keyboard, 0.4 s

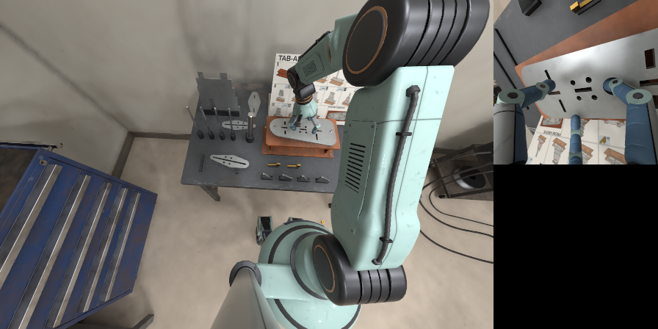R 265 619 429, 35 93 -15, -51 32 80, 78, tips 0 -44 146, 42 25 148, -41 24 147. Base. Camera 1501, 0 93 37, 100 0 0

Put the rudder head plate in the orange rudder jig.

> d1 w1 j1 z6 thumb 0 -5 0 index 4 0 -1 middle -2 1 0
